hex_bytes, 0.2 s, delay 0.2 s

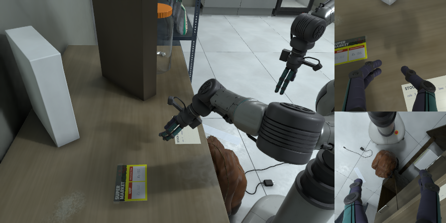R 374 389 651, 0 100 0, -67 0 -74, 83, tips 0 -50 96, 8 49 97, -8 49 97. L 14 465 509, -65 75 6, 20 10 97, 30, tips 0 22 96, 8 -18 97, -8 -18 97. Camera 531, 2 61 79, 100 -4 0

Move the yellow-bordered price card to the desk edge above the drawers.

8008008008008008000008008008008008008008008008007D76DB7FA78A7B4891CE18007D9801800823800800824800
